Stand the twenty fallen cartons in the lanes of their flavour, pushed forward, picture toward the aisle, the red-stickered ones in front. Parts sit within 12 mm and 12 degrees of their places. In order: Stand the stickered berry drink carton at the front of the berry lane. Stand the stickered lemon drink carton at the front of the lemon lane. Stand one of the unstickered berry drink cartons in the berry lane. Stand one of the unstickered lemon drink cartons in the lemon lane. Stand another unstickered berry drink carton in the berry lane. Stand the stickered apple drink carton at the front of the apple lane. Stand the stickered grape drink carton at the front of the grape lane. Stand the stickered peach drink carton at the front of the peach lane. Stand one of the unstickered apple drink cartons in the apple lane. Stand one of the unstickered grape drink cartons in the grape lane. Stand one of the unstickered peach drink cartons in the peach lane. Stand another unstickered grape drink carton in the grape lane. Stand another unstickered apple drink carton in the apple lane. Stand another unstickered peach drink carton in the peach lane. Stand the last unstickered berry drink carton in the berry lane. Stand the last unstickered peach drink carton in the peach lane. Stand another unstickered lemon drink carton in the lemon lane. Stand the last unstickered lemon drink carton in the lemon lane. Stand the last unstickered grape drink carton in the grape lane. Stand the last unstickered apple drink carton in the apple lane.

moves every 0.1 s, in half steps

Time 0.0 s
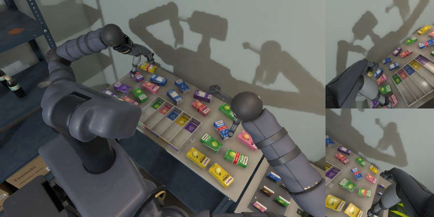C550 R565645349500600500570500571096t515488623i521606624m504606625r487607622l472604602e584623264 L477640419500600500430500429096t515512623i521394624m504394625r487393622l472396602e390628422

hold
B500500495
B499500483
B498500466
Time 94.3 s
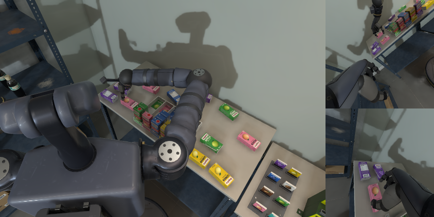C550 R442694437484599497484500599038t515511624i515583626m506544574r490541566l478540558e531633392 L357677381500600500431500428036t515489624i515417625m506457574r490460566l478461559e309641293

R425524556502562516500l500500501e393528532
R424526554503562514500e386526525
R423530556504560513500e376534515
R423538556506560514500e370542504
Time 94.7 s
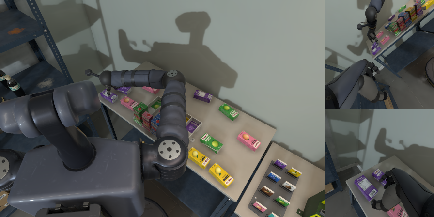C550 R424699449474596508529500596038t515510624i515583626m506544574r490541566l478540559e506639397 L357677381500600500431500428036t515489624i515417625m506457574r490460566l478461559e309642293

R427546552506554511500e373558490
R435550546506544508500e381574476
R461550529504526504500e418566475
R485540513e460540483
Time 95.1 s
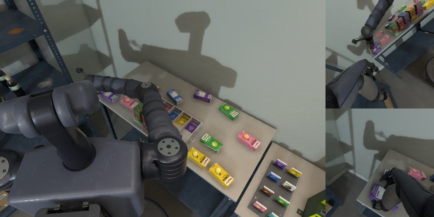C550 R410709459472594519558501582038t515510624i515583626m506544574r490541566l478540559e482653393 L356677381500600500431500428036t515489624i515417625m506457574r490460566l478461559e309641293

R499520504
R501506501
hold
hold
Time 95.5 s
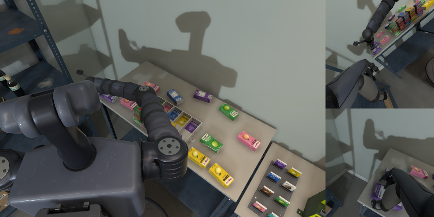C550 R410712459472594520558500581038t515510624i515583625m506544574r490541566l478540559e480655392 L357677381500600500431500428036t515489624i515417625m506457574r490460566l478461559e309641293

R503510500
R504520501t500504500i500496500
R503526500t500505500i500495500
R500524500
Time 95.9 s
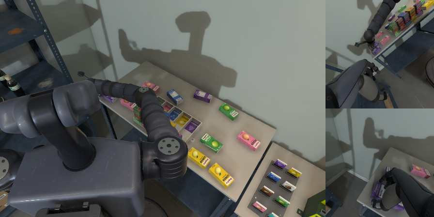C550 R411716459472594520558500581034t515513624i515580626m506544574r490541566l478540559e480657391 L357677381500600500431500428036t515489624i515417625m506457574r490460566l478461559e309641293

R500516500t500504500i500495500e496520496
R500506500t500504500i500495500e499520496
Ri500494500
Rt500499500i500499500
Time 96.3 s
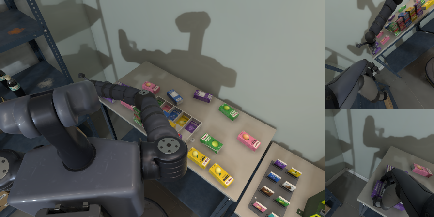C550 R411718460472594520558500581028t515516624i515576626m506544574r490541566l478540559e479660391 L356677381500600500431500428036t515489624i515417625m506457574r490460566l478461559e309641293

R500502500t501504499i501495499m500500499r500500499
Rt501507499i501493499m500500497r500500497l501500498
Rt501508499
Rt500508499i501493499m500500497r500500497l501501497
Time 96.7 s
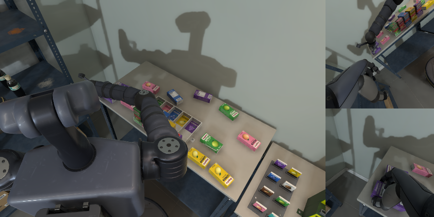C550 R411718460472594520558500581028t516516624i515574625m506544571r490541564l479540557e479660391 L356677381500600500431500428036t515489624i515417625m506457574r490460566l478461559e309641293

R504488496t500509499m500500497r500500497
R510468493m500500497l500500498
R518444490m500500497r500500497l500500498
R525426483
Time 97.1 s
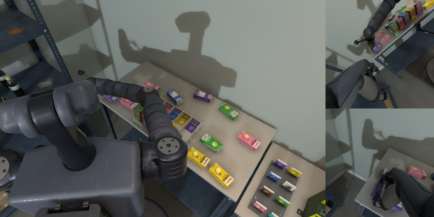C550 R413710458472594520558500581027t515517624i515574625m506544568r490541560l479540555e484657392 L356677381500600500431500428036t515489624i515417625m506457574r490460566l478461559e309641293

R538414473500498500500t500508499m500500497r500500497l500501498e561456521
R549404464499494499500
R568408463499484499500
R586420467499474499500m500501499r500501499l500500499
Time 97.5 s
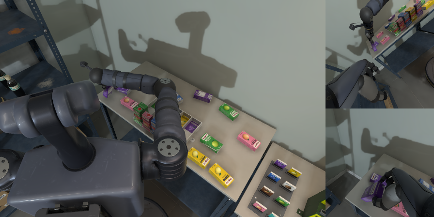C550 R423693451472594518553500585027t515517624i515574625m506544565r490541558l478541553e501648396 L356677381500600500431500428036t515489624i515417625m506457574r490460566l478461559e309641293

R607442477499468499500e639470490
R623470486499464499500e650480473
R629490492499460499500e650492456
R629498495499460499500e642502441
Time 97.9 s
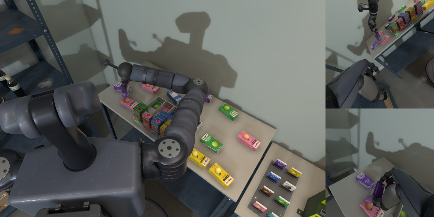C550 R448685448469595510529499596027t514517624i515574625m506545565r490542558l478541553e532644391 L357677381500600500431500428036t515489624i515417625m506457574r490460566l478461559e309641293

R627502490499460499500e631502430
R626502481499458499500e622498418
R623502466500458497500e610492411
R620502455500458497500t502507499i500493499r499501499
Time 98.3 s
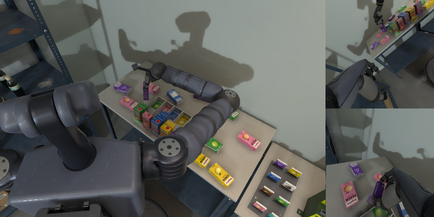C550 R479686442469595499495500600027t514517624i515574625m506545565r490542558l478541553e559644375 L357677381500600500431500428036t515489624i515417625m506457574r490460566l478461559e309641293

R614500444499456499500
R607500434499456499500
R601498428501458499500
R596500420501458499500
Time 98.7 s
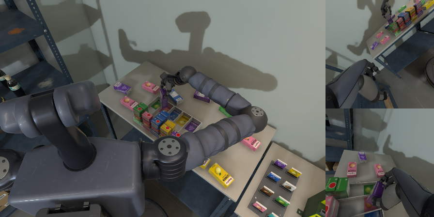C550 R499686430471595491468499595027t516517624i515574625m506545565r490542557l478541552e576642352 L357677381500600500431500428036t515489624i515417625m506457574r490460566l478461559e309641293

R594500416500458497500
R593500414499458499500
R593500414499460499500
R591500413500462497500
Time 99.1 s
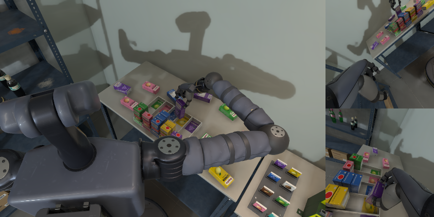C550 R520686411476596484441499581027t516517624i515574625m506545565r490542557l478541552e584639330 L357677381500600500431500428036t515489624i515417625m506457574r490460566l478461559e309641293

R570500409500464497500
R533500404499468499500
R496502410499476499500e502490441
R467504425
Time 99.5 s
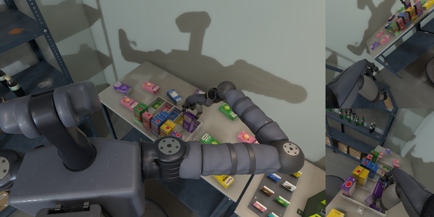C550 R528686390482596480424499565027t516517624i515574625m506545565r490542557l478541552e585635313 L357677381500600500431500428036t515489624i515417625m506457574r490460566l478461559e309641293

R457502444499496499500
R463504455t499507499
R477504472
R490502487
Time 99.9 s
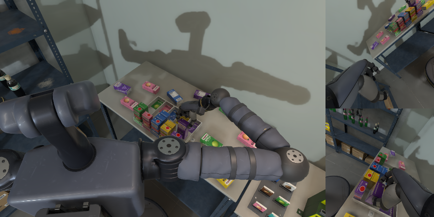C550 R522687381482596480424500565027t515517624i515574625m506545565r490542557l478541552e585634307 L356677381500600500431500428036t515489624i515417625m506457574r490460566l478461559e309641293

hold
hold
R499506501
R499514499
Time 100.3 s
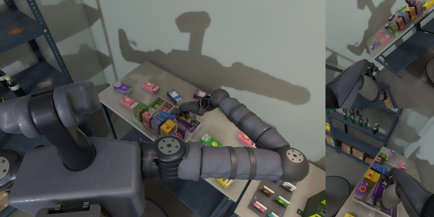C550 R521687381482596479424500564027t514517624i515574625m506545565r490542557l478541552e585634307 L357677381500600500431500428036t515489624i515417625m506457574r490460566l478461559e309641293

R493520493
R489524486
R484520482
R484514482
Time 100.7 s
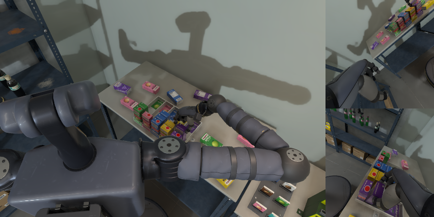C550 R519693378482596479424500565027t514517624i515574625m506545565r490542557l478541552e585633306 L357677381500600500431500428036t515489624i515417625m506457574r490460566l478461559e309641293

R489512486
R494514492t501505500i501495500
R499514499t500502500i500498500
R500510500t500499500i500501500
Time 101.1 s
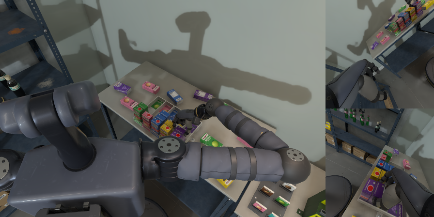C550 R518695377482596479424500565028t514516624i515574626m506545565r490542557l478541552e585633306 L357677381500600500431500428036t515489624i515417625m506457574r490460566l478461559e309641293

Rt500498500i500502500
Rt500497500i500504500
R500500500
hold
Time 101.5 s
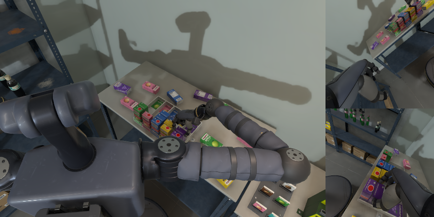C550 R518696377482596479424500564033t514513624i515577626m506545565r490542557l478541552e585633306 L357677381500600500431500428036t515489624i515417625m506457574r490460566l478461559e309641293

Ri500502500
R503486500i500502500
R508462500
R535460495500510500500t500501500
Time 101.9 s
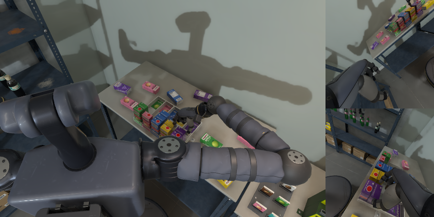C550 R519691377482596480424500565034t514513624i515579626m506545565r490542557l478541552e585633305 L357677381500600500431500428036t515489624i515417625m506457574r490460566l478461559e309641293

R576478491503530497500t501500500i500501500m500499503r500500502l500500502e484488422
R603496486504546493500t501498500i500504500m500499505l500500503
R613508485504554493500m500499507r500498506l500500503
R612514486504558493500m500500506l501498505
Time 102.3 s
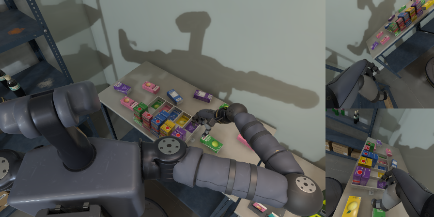C550 R542690375480597489451500587036t515512624i515583626m506543571r490541561l478541555e580629286 L357677381500600500431500428036t515489624i515417625m506457574r490460566l478461559e309641293

R606516489504560490500r500500504l501498503
R600516489503560489500t500499500m500500502r500500502l501499503
R599516488503560489500m500500501r500500502e473466465
R597518489500560489500e481466482
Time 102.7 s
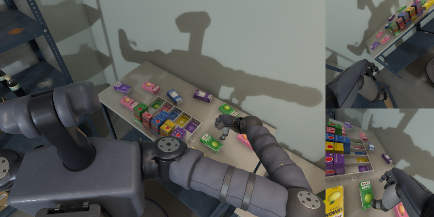C550 R564694373485599499495500600037t515511624i515583626m506544574r490541565l479539559e573622275 L356677381500600500431500428036t515489624i515417625m506457574r490460566l478461559e309641293

R599518491500560489500r500500502e487458499
R599520491499558490500e494458511
R599522491497558489500e502478516
R600526492496560490500e511508517
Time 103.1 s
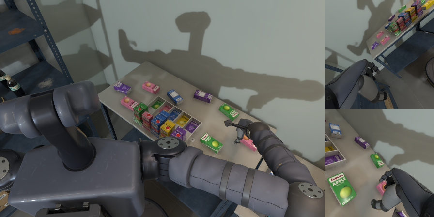C550 R586699371493600502539501592038t515511624i515583626m506544574r490541566l479539559e572615276 L356677381500600500431500428036t515489624i515417625m506457574r490460566l478461559e309641293

R607532493496560490500e519532515
R605540493496556490500e523542520
R593548494494546492500e524542527
R565546497496530496500
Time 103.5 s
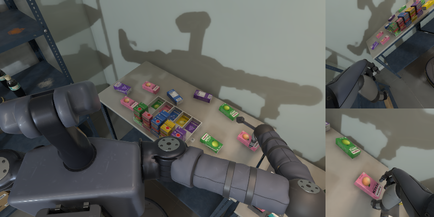C550 R605706370499600501568500573038t515511624i515583626m506544574r490541566l479539559e576622280 L357677381500600500431500428036t515489624i515417625m506457574r490460566l478461559e309641293

R534538500497514497500
R511524500
R503510500
R500502500
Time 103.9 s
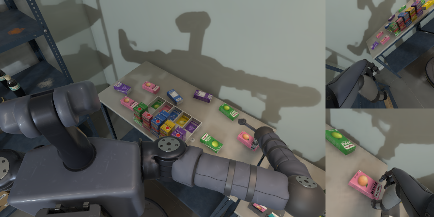C550 R610712369500600500572500569038t515511624i515583626m506544574r490541566l479539559e578625283 L357677381500600500431500428036t515489624i515417625m506457574r490460566l478461559e309641293

hold
hold
hold
R499506499
R499514499t500504500i500496500
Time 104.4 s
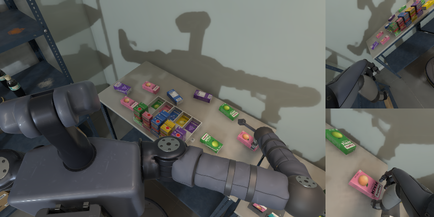C550 R610713369500600500572500569038t515511624i515583626m506544574r490541566l479539559e578625283 L357677381500600500431500428036t515489624i515417625m506457574r490460566l478461559e309641293

R500518500t500505500i500495500
R500518500
R500512500t500504500i500495500
R500506500t500504500i500495500
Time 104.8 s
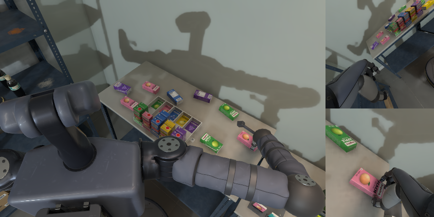C550 R610716369500600500572500569029t515516624i515577626m506544574r490541566l479539559e579626284 L357677381500600500431500428036t515489624i515417625m506457574r490460566l478461559e309641293

Ri500494500
Rt500499500i500498500
Rt500504499i501495499m500500499r500500499
Rt500507499i501493499m500500497r500500497l500500497
R497496500l501500497
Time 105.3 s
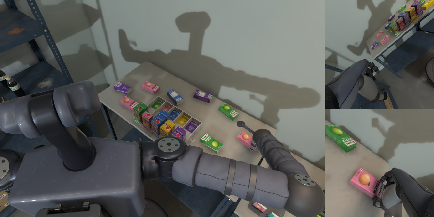C550 R610716369500600500572500569028t515517624i515575625m506544573r490541565l479539559e579626285 L357677381500600500431500428036t515489624i515417625m506457574r490460566l478461559e309641293

R493478504t501508499i501493499m500500497r500500497
R489454511m500500497r500500497l501501498
R480434520m500500497l500500498
R472420529m500500497r500500497l500500498
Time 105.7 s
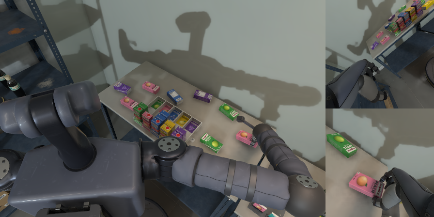C550 R608708372500600500572500569027t515517624i515575625m506544569r490540561l479540555e578624283 L357677381500600500431500428036t515489624i515417625m506457574r490460566l478461559e309641293

R461410540500492500500i500492499m500500497r500500497l500500498e496490493
R448406550500480500500
R425422553500468500500
R403444553500458500500m500501498r500501499l500501499
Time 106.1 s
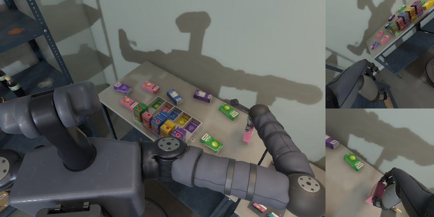C550 R598691380500600500565500576027t515517624i514574625m507544566r490540559l478540553e578622284 L357677381500600500431500428036t515489624i515417625m506457574r490460566l478461559e309641293

R389468553500452500500
R384484552501450501500e516516532
R383494550500446503500t499508499r500501499e519520544
R382496549500444500500e520522554
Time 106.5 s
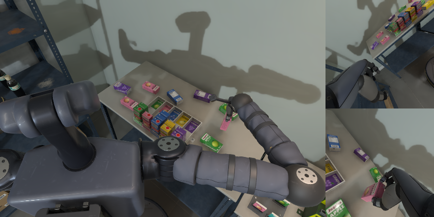C550 R571684393500600500529500596027t516517624i514574625m507545564r490541558l478541552e581624291 L357677381500600500431500428036t515489624i515417625m506457574r490460566l478461559e309641293

R379500549500444500500e522528563
R379500549501444501500
R380500548500444503500
R380502548499444501500
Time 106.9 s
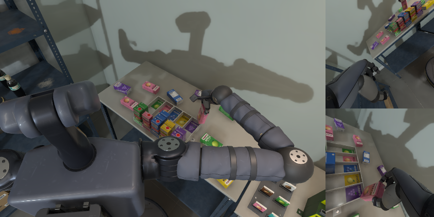C550 R544685403500600500486500599027t514517624i514574625m507545564r490542558l478541552e585630307 L357677381500600500431500428036t515489624i515417625m506457574r490460566l478461559e309641293

R380502548500444500500
R380502548501446501500
R379502549501448501500
R380502548500450500500
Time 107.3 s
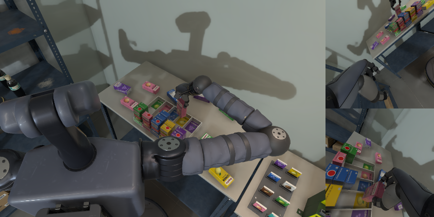C550 R518685413500600500447500585027t514517624i514574625m507545564r490542558l478541552e583641333 L357677381500600500431500428036t515489624i515417625m506457574r490460566l478461559e309641293

R382500541500454500500e463540615
R387500529501460501500e457530601
R409500495501474501500e469516562
R435502461500486500500
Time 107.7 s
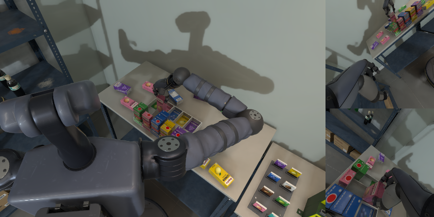C550 R494686418500600500425501566027t514517624i514574625m507545564r490542558l478541552e575648354 L356677381500600500431500428036t515489624i515417625m506457574r490460566l478461559e309641293

R456500451
R470502459
R484502479
R494502494
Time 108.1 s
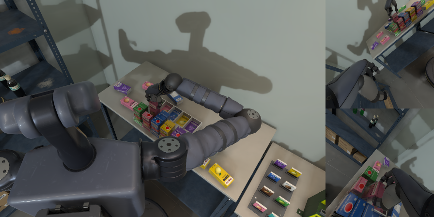C550 R487686410500600500424500564027t514517624i514574625m507545564r490542558l478541552e574648355 L357677381500600500431500428036t515489624i515417625m506457574r490460566l478461559e309641293

hold
hold
R499510499497500503500
R499522499496500504500
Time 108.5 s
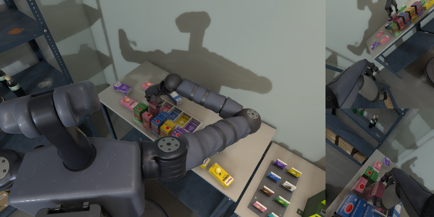C550 R487687410500600500424500564027t514517624i514574625m507545564r490542558l478541552e574649355 L357677381500600500431500428036t515489624i515417625m506457574r490460566l478461559e309641293

R493528496494498506500
R489528489493500507500
R486522483494500506500
R484516482496500504500t501508500
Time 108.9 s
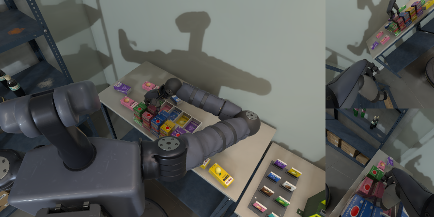C550 R484693407495600494423500564027t514517624i514574625m507545564r490542558l478541552e574651354 L357677381500600500431500428036t515489624i515417625m506457574r490460566l478461559e309641293

R487512487
R494514494t501506499i501495499
R499514499t500502500i500498500
R499512499t500499499i500501500
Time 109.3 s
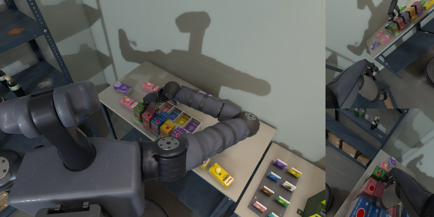C550 R483696406494600494423500564028t515516624i514574625m507545564r490542558l478541552e574652354 L357677381500600500431500428036t515489624i515417625m506457574r490460566l478461559e309641293

Rt500498500i500503500
R500506500t500497500i500505500
hold
Rt500498500i500505500
Ri500506500
Rt500498499i500507500
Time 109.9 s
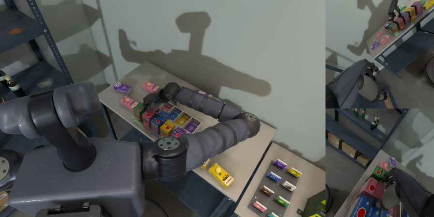C550 R483697405494600494423499564032t514513624i514575625m507545564r490542558l478541552e574652354 L357677381500600500431500428036t515489624i515417625m506457574r490460566l478461559e309641293

R499496501
R503474503i501507500
R514458514499504499500i501506500
R543464531500518497500t500500501i500502500
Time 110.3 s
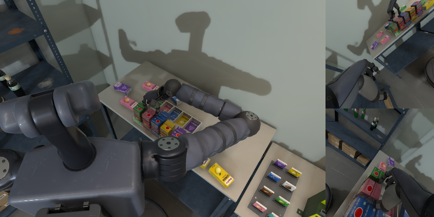C550 R483693406494600494424499564036t514512623i515581625m507545564r490542558l478541552e574651354 L356677381500600500431500428036t515489624i515417625m506457574r490460566l478461559e309641293

R570480549501534499500t500499501i500503500m500499504r500500502l500499502
R590500563501546499500i500501500m500500506l501498503
R595514571503554497500i501500500m500500506r500499506l501498503
R595520571501558496500t501500500i500499500m500500506l501498503
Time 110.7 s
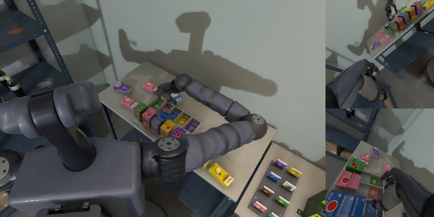C550 R501691420494600497449500586038t514511624i515584625m507544570r490541560l479539555e577648348 L357677381500600500431500428036t515489624i515417625m506457574r490460566l478461559e309641293

R592520569501558496500r500499505e503494494
R591520567501558496500m500499503r500499503l500500502
R590522569503558494500r500500502
R590526569501558496500r500500501l500500501
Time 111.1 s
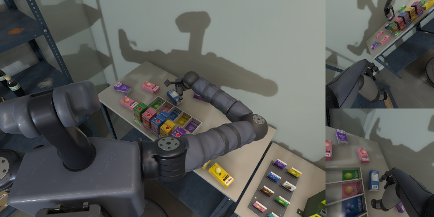C550 R521695435496600499490500599037t515511624i515583625m507543574r490540565l479538558e577648348 L357677381500600500431500428036t515489624i515417625m506457574r490460566l478461559e309641293

R591530570501558496500l500500501
R593536571500558494500l500500501
R585542567500552494500
R573548557499542496500l500501501
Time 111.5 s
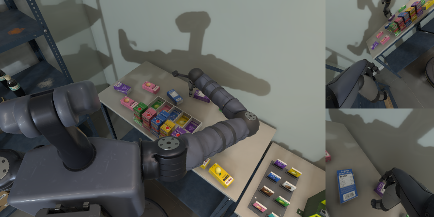C550 R541703450498600500531500595037t515511624i515583625m507543574r490540566l478538559e573653355 L357677381500600500431500428036t515489624i515417625m506457574r490460566l478461559e309641293

R554550542500528497500e479514530
R530542524501514499500
R511526508501504499500
R501514501
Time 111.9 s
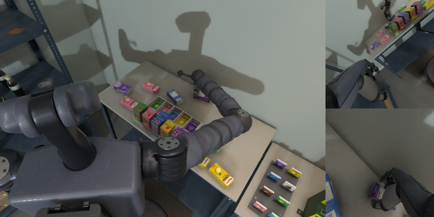C550 R549712457499600500544501590037t515511624i515583625m507543574r490540566l478539559e570655360 L357677381500600500431500428036t515489624i515417625m506457574r490460566l478461559e309641293

hold
hold
hold
hold
R499508499500498500500
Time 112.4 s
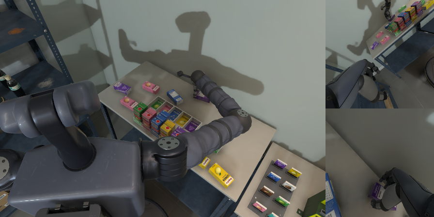C550 R549712457500600500544500590037t515511624i515583625m507543574r490540566l478539559e569656360 L357677381500600500431500428036t515489624i515417625m506457574r490460566l478461559e309641293

R499518499t500504500i500496500
R499524499i500495500
R500524500t500504500i500495500
R500516500t500504500i500495500
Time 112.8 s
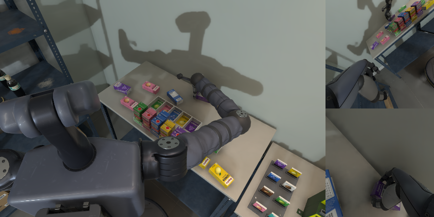C550 R549717457500600500543500590032t515514624i515579625m507543574r490540566l478539559e569657360 L357677381500600500431500428036t515489624i515417625m506457574r490460566l478461559e309641293

R500506500t500504500i500495500
Ri500495500
Rt499500500i500499500
Rt500504499i501496499m500500499r500500499l501500499
Rt501507499i501494499m500500497r500500497l501500497
R501498499
